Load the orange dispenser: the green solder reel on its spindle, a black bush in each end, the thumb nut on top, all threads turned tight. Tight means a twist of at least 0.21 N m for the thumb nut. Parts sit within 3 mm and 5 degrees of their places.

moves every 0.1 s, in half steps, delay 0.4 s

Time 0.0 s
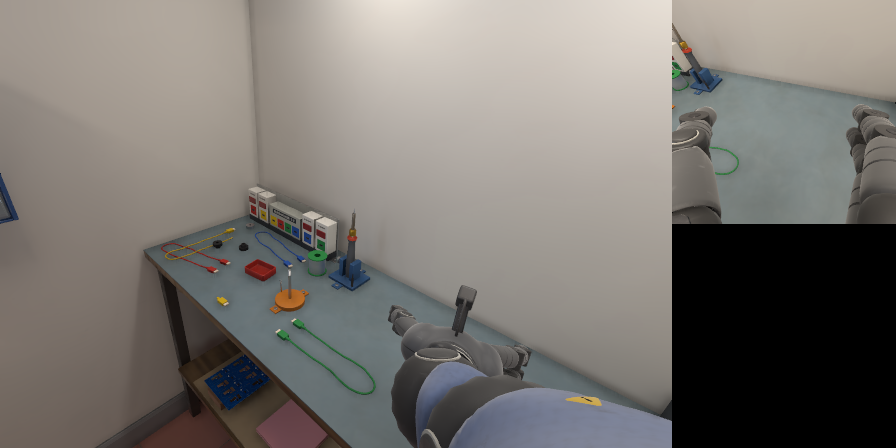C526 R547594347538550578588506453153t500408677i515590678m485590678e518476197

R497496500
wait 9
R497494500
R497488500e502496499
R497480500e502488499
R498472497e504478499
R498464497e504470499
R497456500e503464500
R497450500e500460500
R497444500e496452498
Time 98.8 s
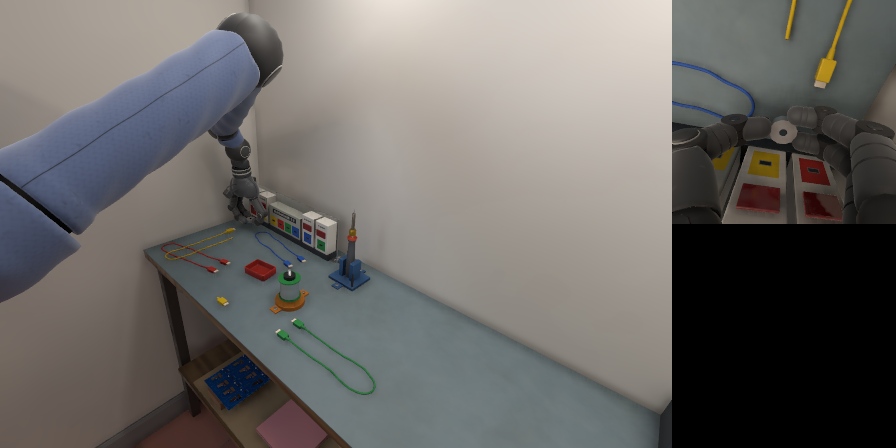C526 R432633518506599513412499547018t500476658i515512659m485520660e464497414

R525468435516434472500e569492426
R527470431513434467500i500494497e566498429
R530474431509434463500
R530476431505434461500
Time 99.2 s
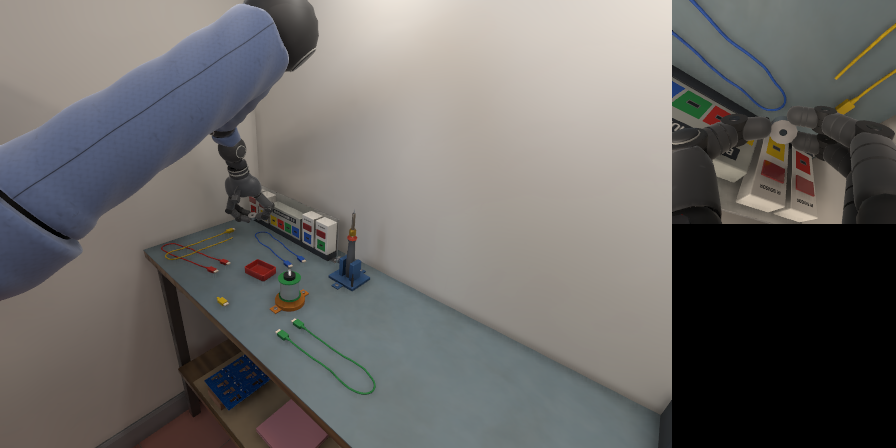C526 R437625505510594532401510502018t500476658i515512660m485520660e480490397

R527480431499436460500
R529484430497436460500
R530486431494436456500e517474447
R530490431491436456500e509468450
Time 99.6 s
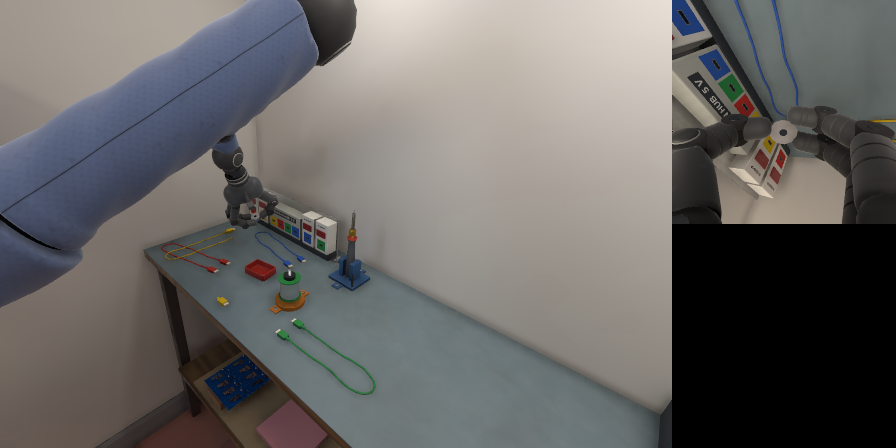C526 R444620491514588546417536457018t500476658i515512660m485520660e492487381

R529492432487438457500e503468455
R530494431483438458500e500470454
R531496433479438460500e498470456
R530494434476438463500e497468457
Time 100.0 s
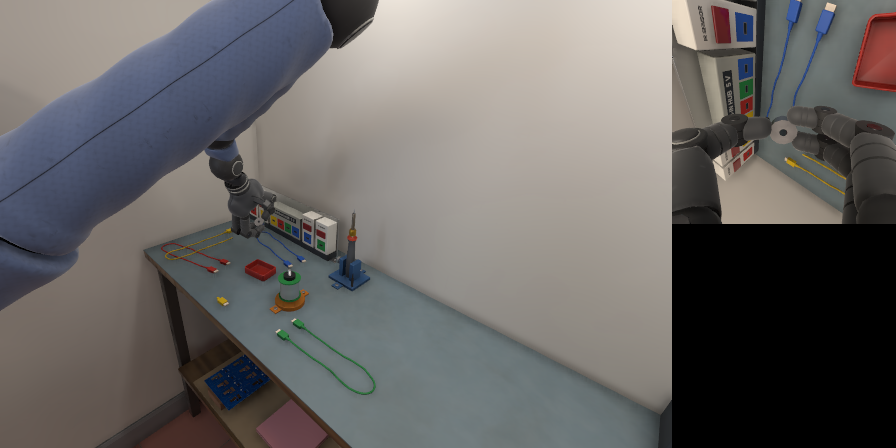C526 R450618477517584551461553425018t500476658i515512660m485520660e495481368

R530494434475438464500e497470457
R530492434471436466500e494470454
R530492434470436470500e496472452
R531490436468434475500e493472455
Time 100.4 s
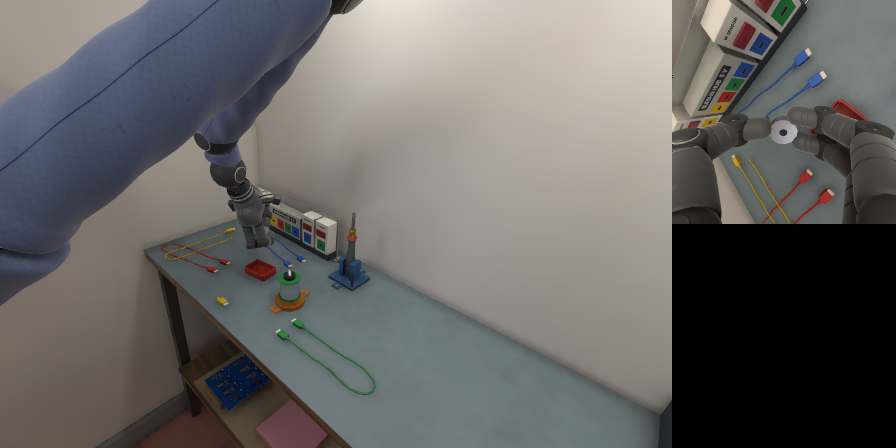C526 R457617463519586547515545412018t500476658i515512660m485520660e495473357

R529490437466434479500e491472459
R529488437464434483500e514498456
R531488438463434488500e527512456
R530490441462434494500e521512466
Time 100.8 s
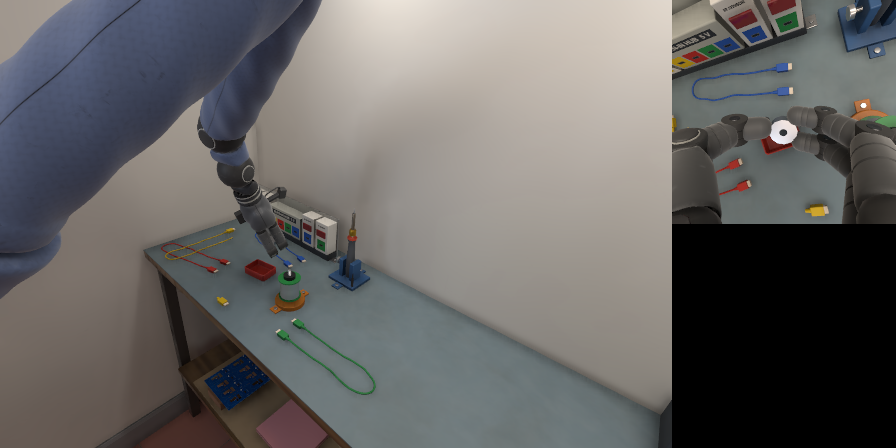C526 R464617449518591538563519425018t500476658i515512660m485520660e493466347

R529488442462434499500e525518473
R526486442461434502500e513510487
R526490449465438504500e495494504
R521494456472446506500e484486515
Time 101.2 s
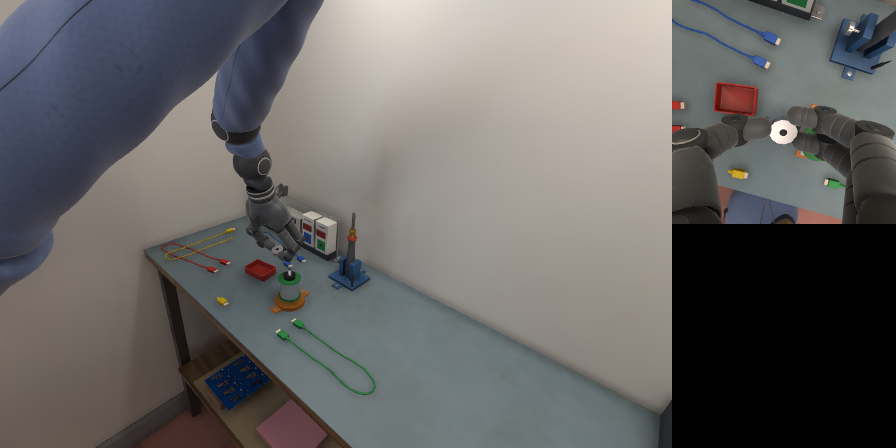C526 R470615435512597521593497463018t500476658i515512660m485520660e495465337

R515502468479462506500e489492519
R510510477485476504500
R506510488491488502500
Rt500505498i500496498
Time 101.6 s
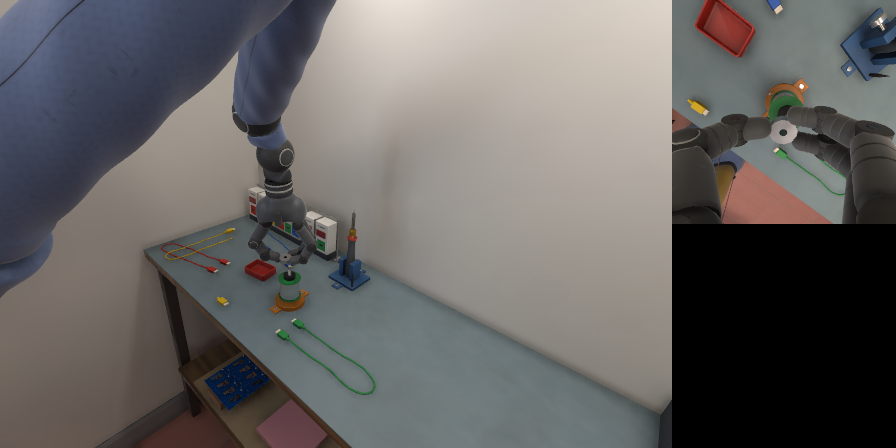C526 R475614424503600501600497509018t500476658i515512660m485520660e495464334

Rt500504498m500496498
R499496496500500500500
hold
hold
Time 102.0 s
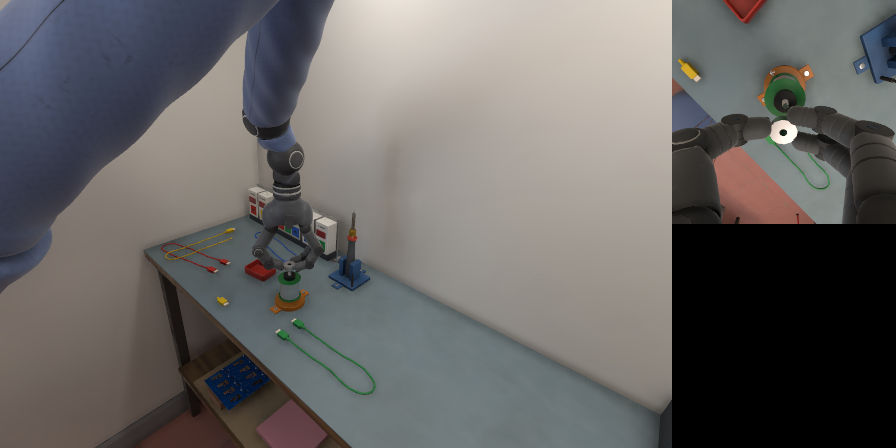C526 R477616421502600494598500520018t500476658i515512660m485520660e494464337

R497498502
R496498505
R498500507
R499500508
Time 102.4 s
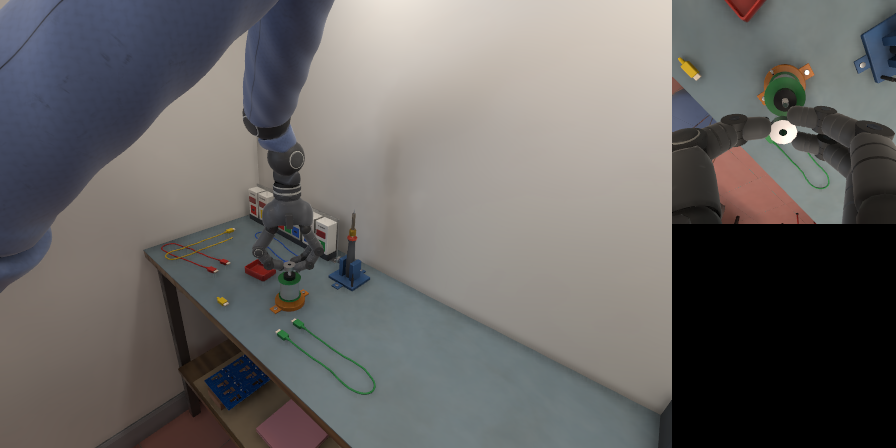C526 R477616421501600494598500521018t500476658i515512660m485520660e494464337

R497500510
R496498508
R496498508
R498498507
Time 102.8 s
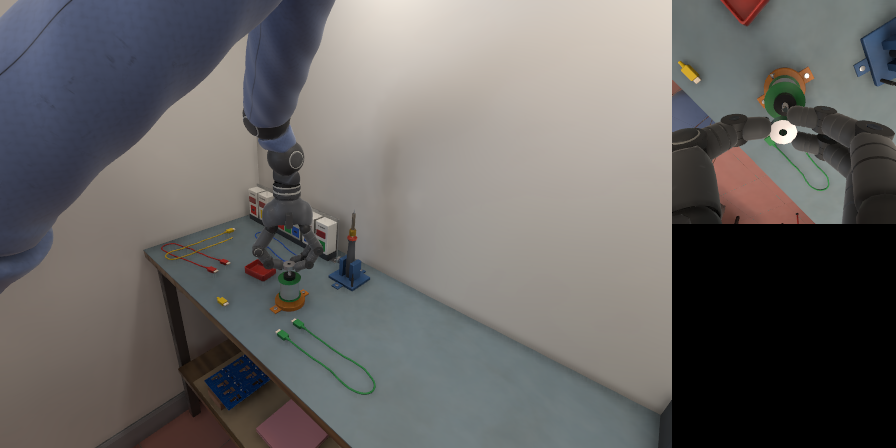C526 R477616422501600493598500520018t500476658i515512660m485520660e494465339

R498500507
R498500507
R498502504
R499504498
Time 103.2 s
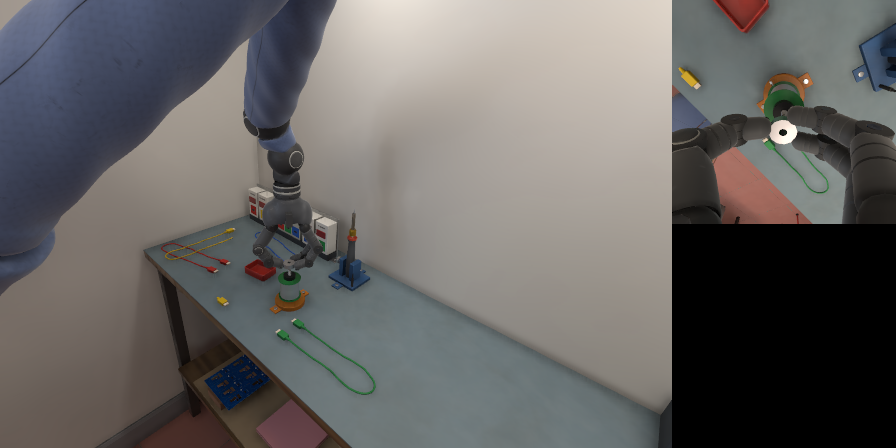C526 R476617425501600494598500520018t500476658i515512660m485520660e494465341

R499506493
R499506493
R499506493
R499508496
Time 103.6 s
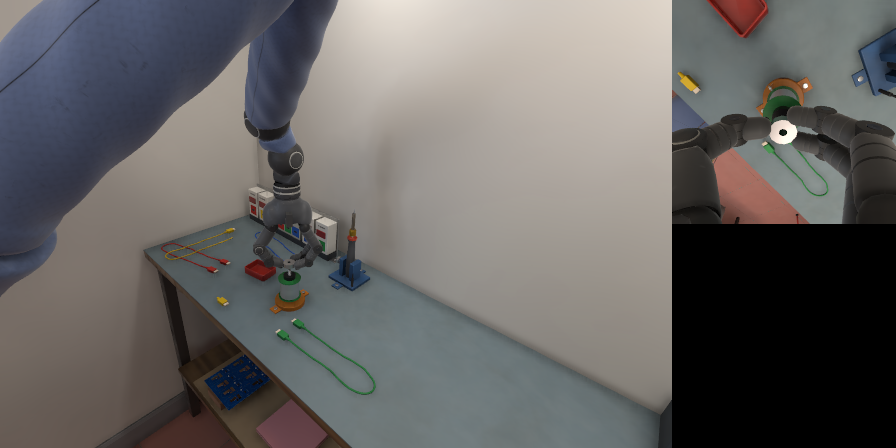C526 R476618426502600493598500520018t500476658i515512660m485520660e495466343

R498508497
R499508498t500505498
R499504498
R498500497
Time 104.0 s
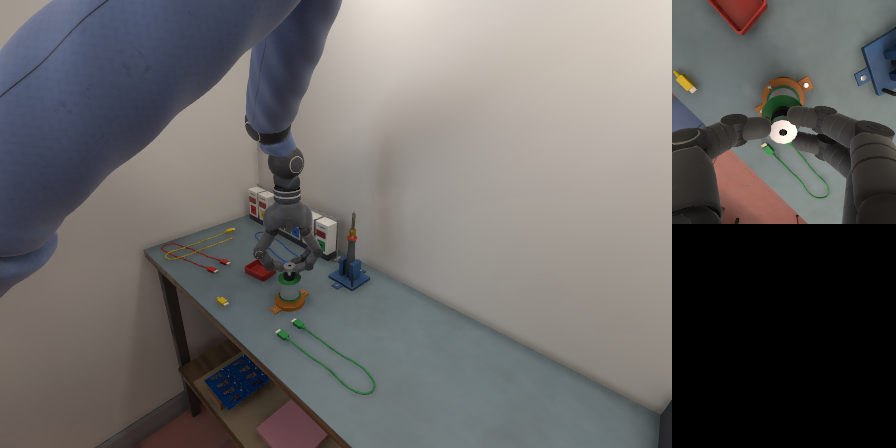C526 R476620425501600494598500520018t500475658i515512660m485520660e496467343

R498496497t500506498i500495498m500495498
hold
hold
hold
hold
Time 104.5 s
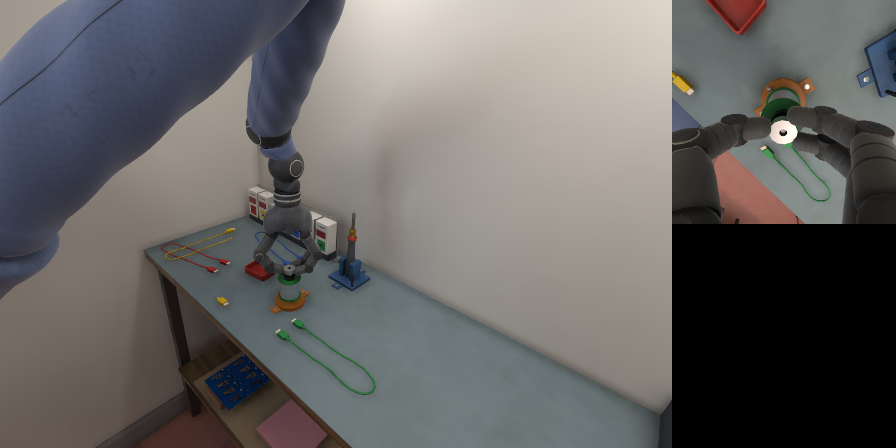C526 R476621425501600494598500520018t500476658i515512659m485520659e496468344

hold
R499498496506500501500
R499498496508500501500
R501498494510500503500
R499498496508500501500
R499498496
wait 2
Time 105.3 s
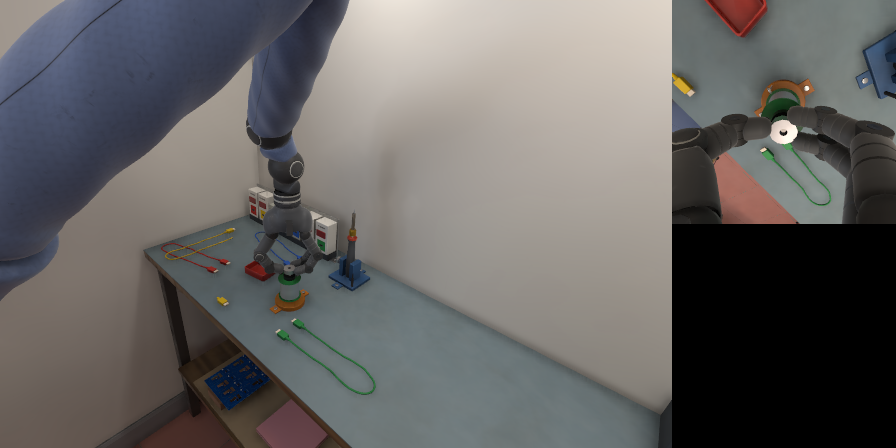C526 R476622425500600498598500521018t500476658i515512660m485519659e498469340

R498498494501516502500
R499498493501534502500t500507497i500494497m500494498
R499498493500552500500
R498498491500568500500
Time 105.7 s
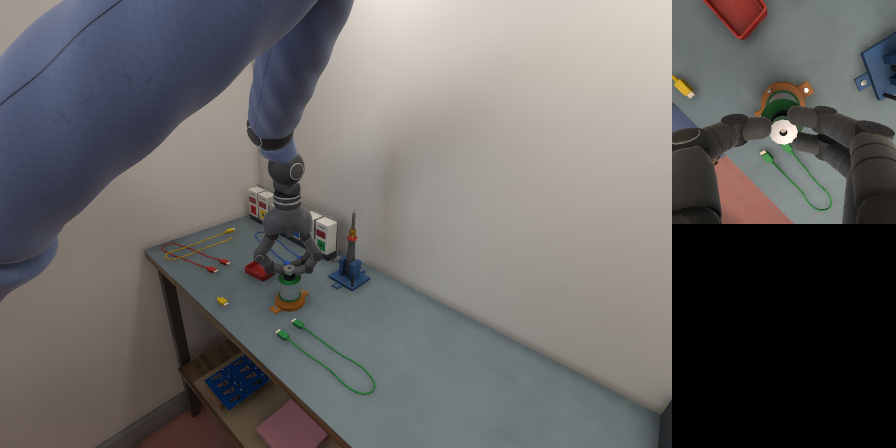C526 R476622426501600500598499521018t500476658i515512660m485519659e498469338

R498498491500584500500
R498498491500596500500
R497498492503600500500
R495498494503600500500
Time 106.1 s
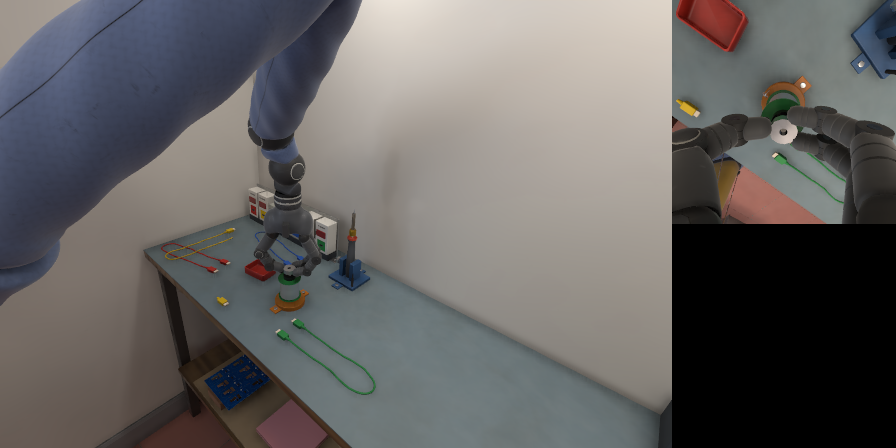C526 R476621425500600500599500485018t500476658i515513660m485519659e501471337

R495498494500598500500
R494498495500598500500e518526504
R494498495500600500500e518526501
R494498495501600502500e519528498
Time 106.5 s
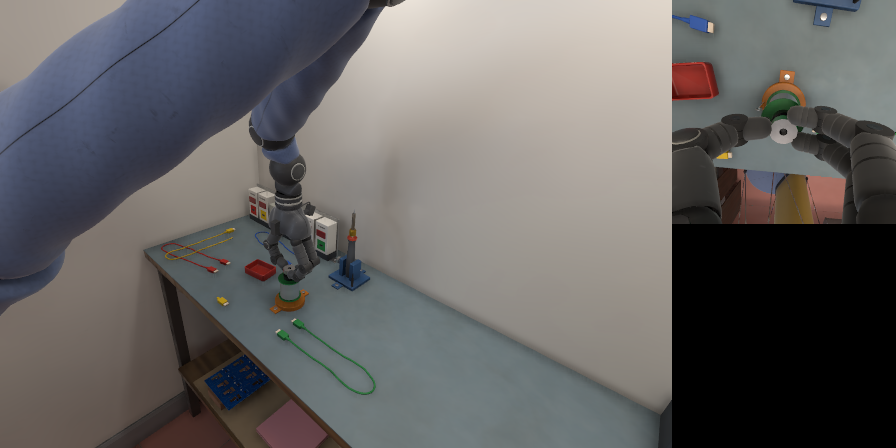C526 R477621425500600501565501424017t500476658i515513660m485519659e506477334

R495498496501600502500
R493498498502600499500
R494500499502600499500
R494498499500598500500
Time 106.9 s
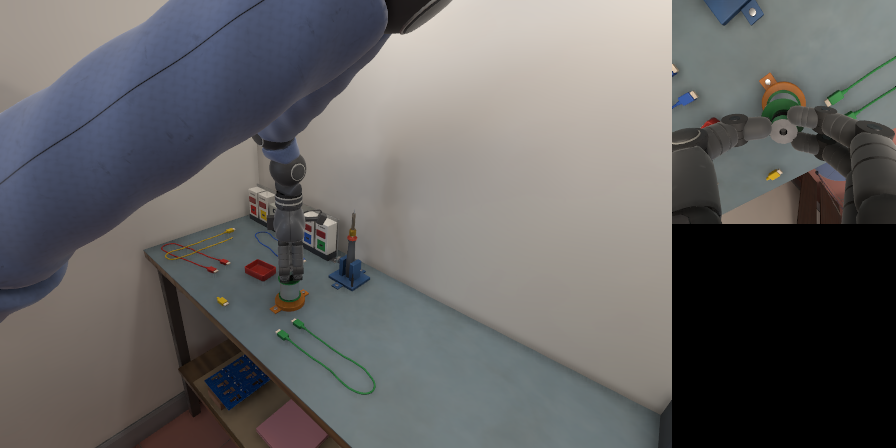C526 R477622425500600500498500400017t500476658i515512660m485519659e509481333

R496498501500598500500
R496500501500600500500
R497498502500600500500
R497498502500600500500
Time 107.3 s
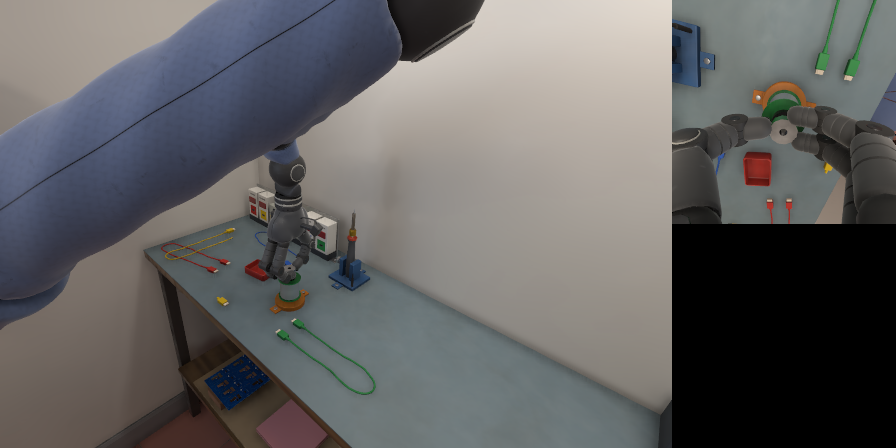C526 R477622424500600501431500427017t500476658i515512660m485519659e513486332

R497498502500600500500
R500498503501600502500
R500498503501600502500e510520503
R501498502500600500500
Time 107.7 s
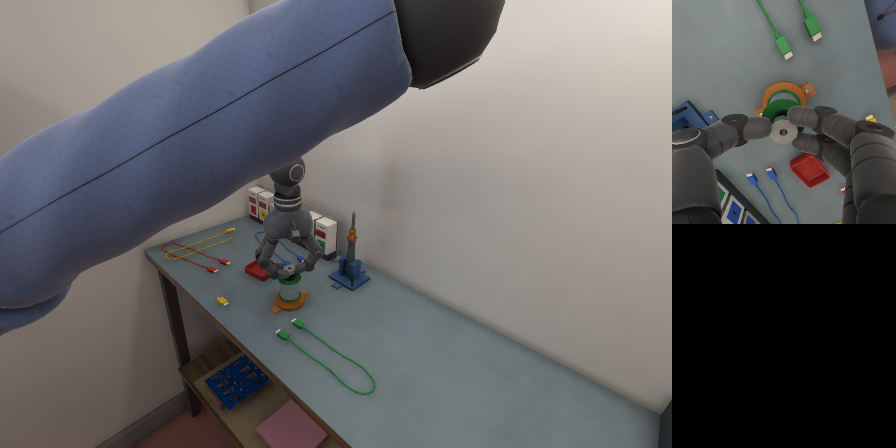C526 R476622424500600500400500491017t500476658i515512660m485519659e516492331

R501498502500600500500
R501498502500600500500
R503498500500600500500
R503498500500600500500
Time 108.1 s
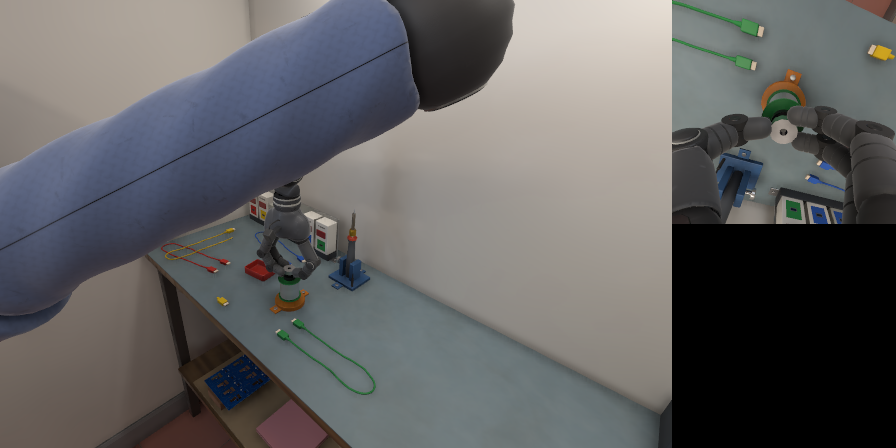C526 R476622424500600501420500560017t500476658i515513660m485519659e518496331

R504498499500600500500
R503498498501600502500
R505498496501596502500
R504498495500588500500
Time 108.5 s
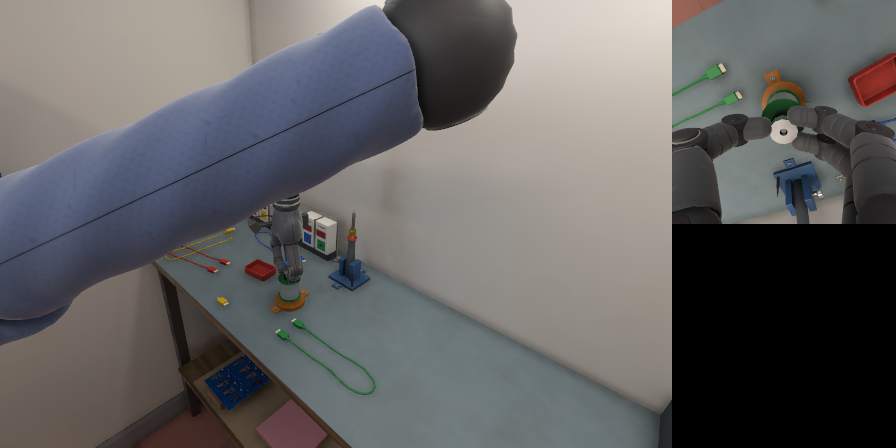C526 R476622425500600500481500598017t500476658i515513660m485519659e520500331

R504498495500564500500
R504500495500530500500
hold
hold
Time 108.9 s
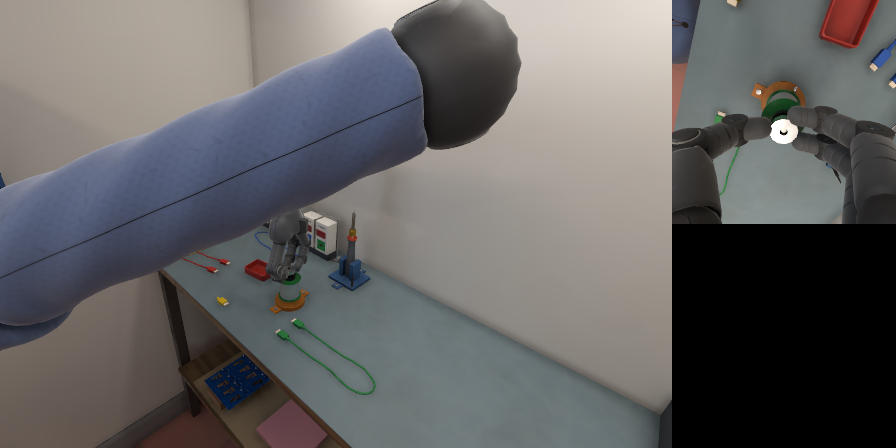C526 R476622425500600500548499588017t500476658i515513660m485519660e522504331

R499496498
hold
hold
hold
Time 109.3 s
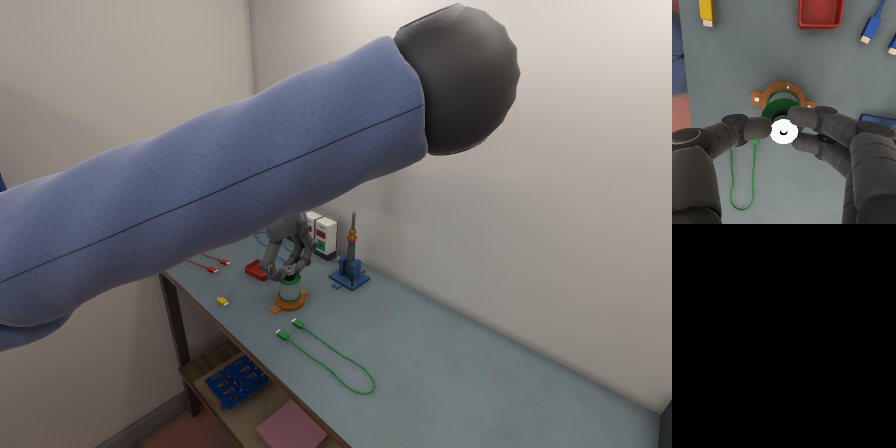C526 R476622425501600500559499581017t500476658i515513660m485519659e523505332

R499496498
hold
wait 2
R501498494500494500500t500506498m500495498e496490498
R502500493500488500500t500503499i500497499m500498499e489472496
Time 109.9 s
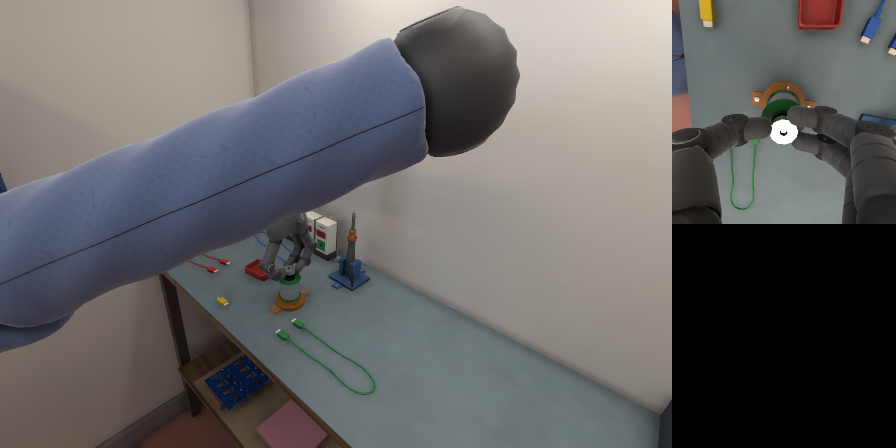C526 R476622425501600500559499581017t500476658i515513660m485519660e523505332

R502498493500476500500t500499500i500501500m500501500e483462498
R502498493500460500500t500498500i500502500m500502500
R504500495500440500500t500497500i500503500m500503500e490480497
R502498496500424500500t500496500i500503500m500504500
R500498497500412500500t500495500i500511500m500506500
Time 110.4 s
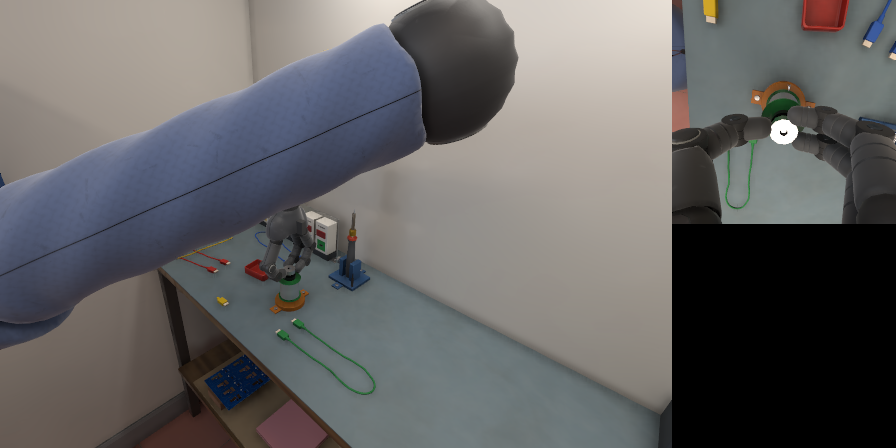C526 R476622425501600500551500586019t500476658i515514660m485520660e520500332

R500498497500406500500t500497500i500511499m500504500
R499496498500404500500t500501500i500510499m500502500
R498496497500404500500i500503500
R498496497500406500500
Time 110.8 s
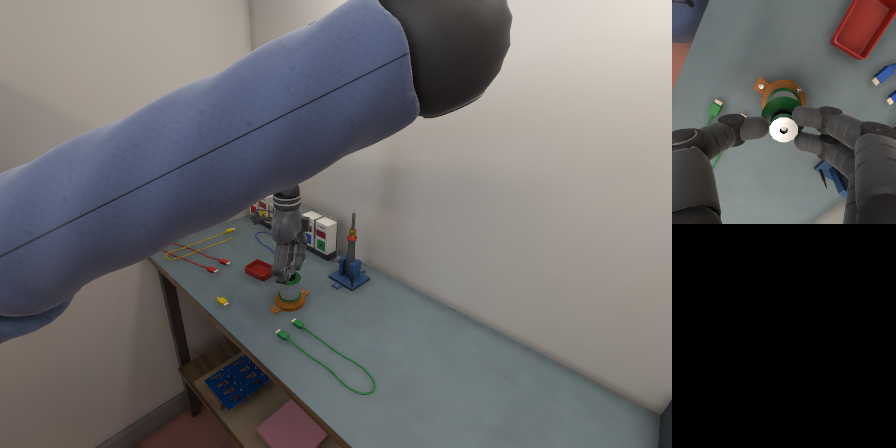C526 R476622425501600500500500600028t500471658i515520660m485524660e518495332

R499496498500408500500i500498500
R499496498500408500500i500498500e498498504
R499498498499406498500
R499498498500406500500
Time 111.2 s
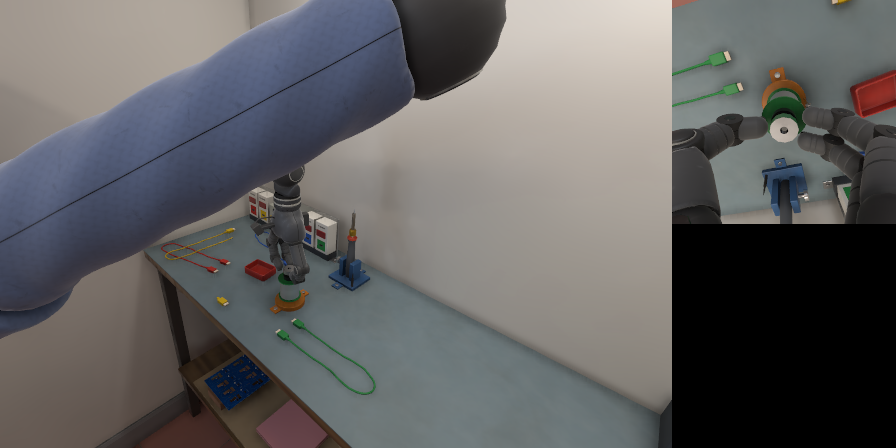C526 R476622425500600500435500576033t500472658i515528660m485526660e516492332

R499496498500406500500
R500496497502404499500
R500496497502404499500
R498496497500406500500
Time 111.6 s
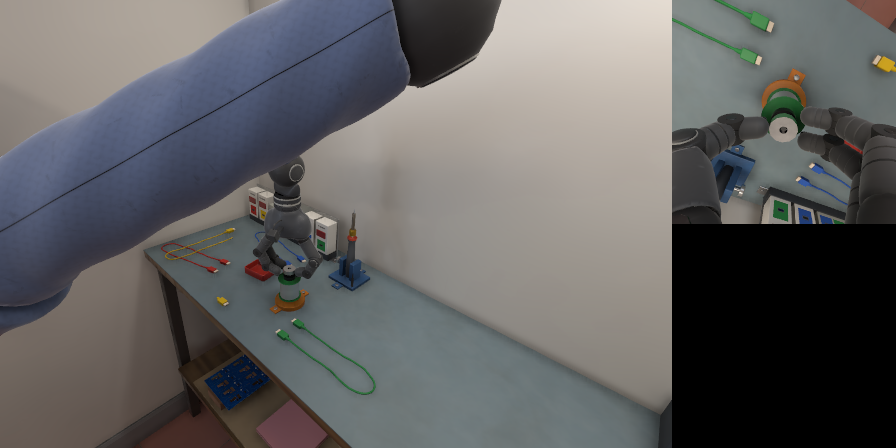C526 R476622425500600500401500517031t500472658i515526660m485526660e514489333

R498496497499406498500
R499496498499404498500
R499498498500402500500
R499498498500402500500
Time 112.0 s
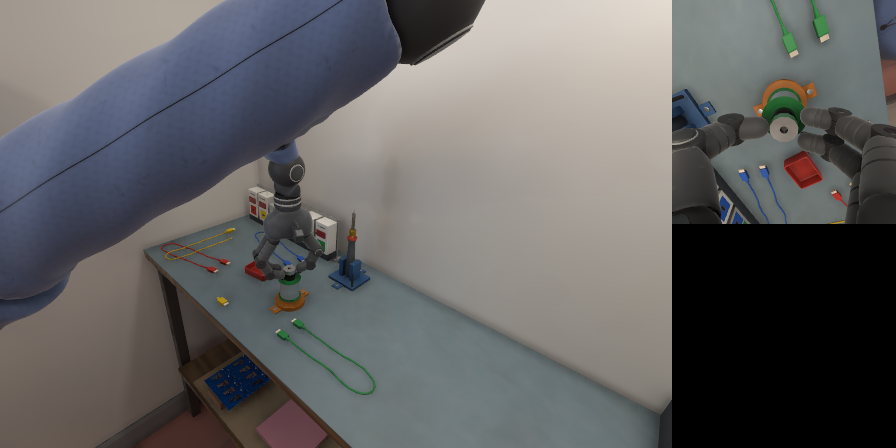C526 R476622425500600500414500449031t500472658i515526660m485526660e512485333

R499496498500402500500
R498496497500400500500
R498496497500400500500
R500496497502400499500e480476510
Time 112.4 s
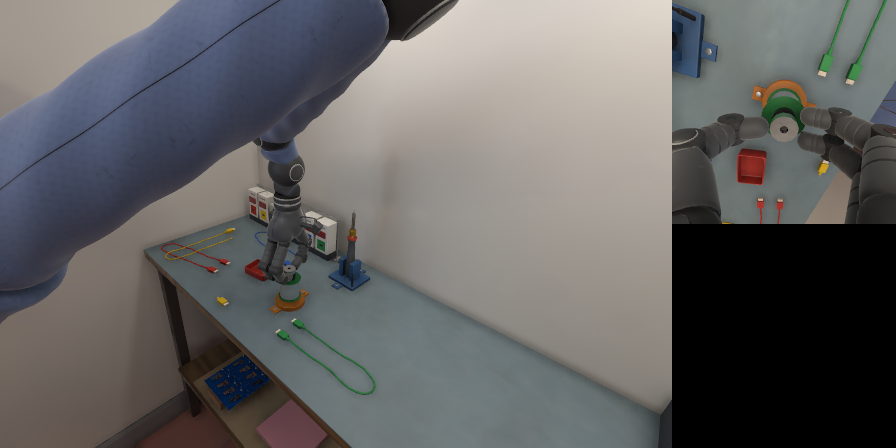C526 R476622425500600500470500405031t500472658i515526660m485526660e508480334

R499496498502400499500
R499496498500400500500
R500498497500400500500
R500496497500400500500
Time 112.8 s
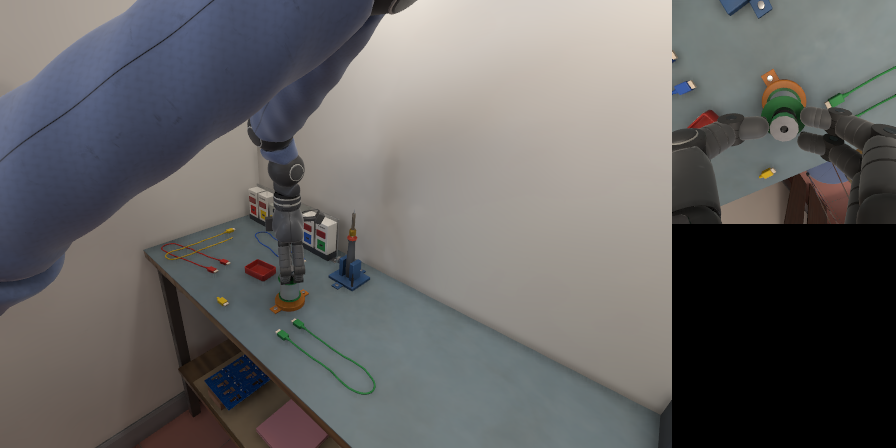C526 R476622425500600500542500409031t500472658i515526660m485526660e504475336

R498496497500400500500
R499496498499400498500
R499496498500402500500
R499498496500408500500
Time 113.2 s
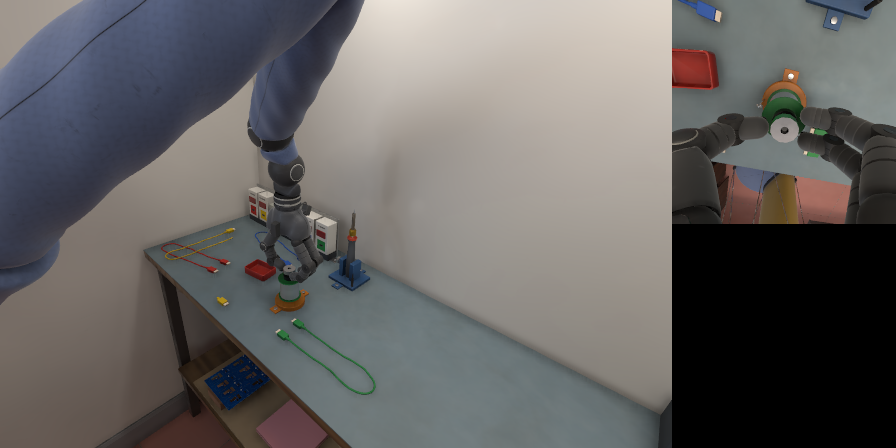C526 R476622425500600500593500462031t500472658i515526660m485526660e500470337

R500496497500420500500e479484512
R499496498500450500500
hold
hold
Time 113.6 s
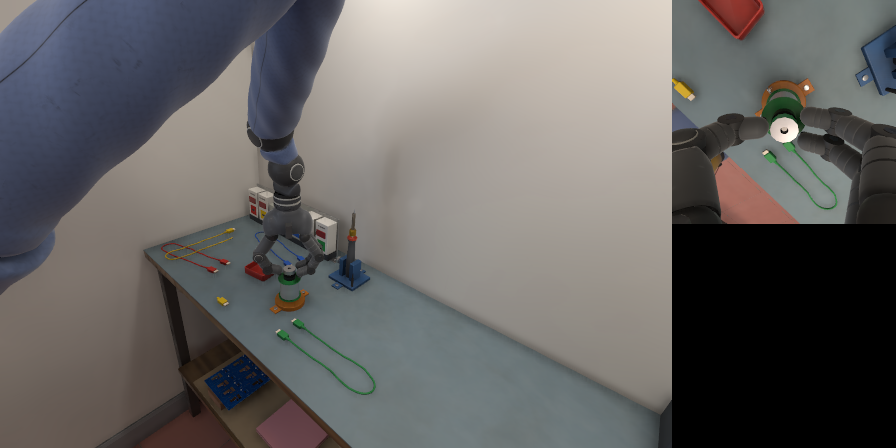C526 R476622425500600500594500533031t500472658i515526660m485526660e495465340

R500496497502500499500
hold
hold
hold
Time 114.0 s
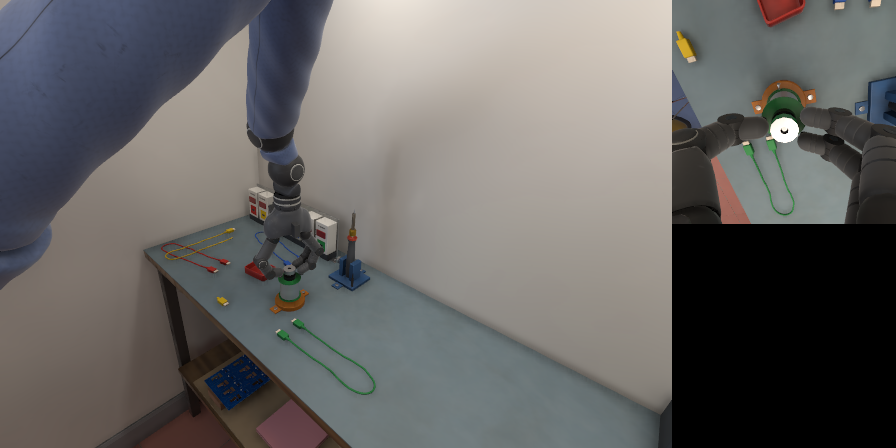C526 R476622425500600500585500553031t500472658i515526660m485526660e492463340

hold
hold
R500496497
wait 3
Rt500505500i500496500m500495500
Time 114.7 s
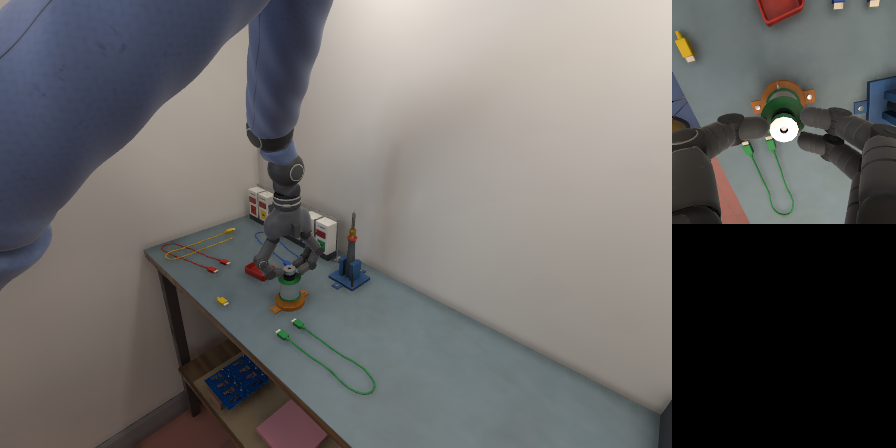C526 R476622425501600500585499553031t500472658i515526660m485526660e492463340

R498498497500502500500
R498498497500504500500t500501500i500495500
R499496498500506500500t500498500i500496500m500495500
R500496500500510500500t500497500i500496500m500495500
R499498498500518500500i500495500
